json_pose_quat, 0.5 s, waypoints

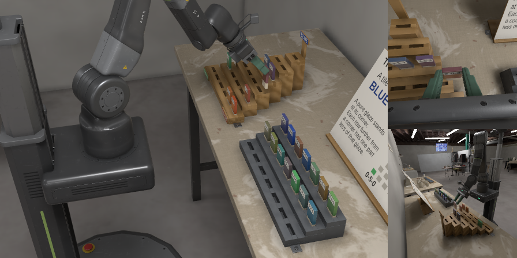R 562 162 976, 65 -10 -75, -4 -99 11, 35. Base. Camera 88 -1206 1802, 14 79 -59, 98 -20 -3
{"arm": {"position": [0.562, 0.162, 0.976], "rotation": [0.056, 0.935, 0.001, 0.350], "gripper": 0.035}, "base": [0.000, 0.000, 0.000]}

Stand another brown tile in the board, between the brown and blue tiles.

{"arm": {"position": [0.554, 0.183, 0.973], "rotation": [0.006, 0.924, 0.003, 0.381], "gripper": 0.000}}
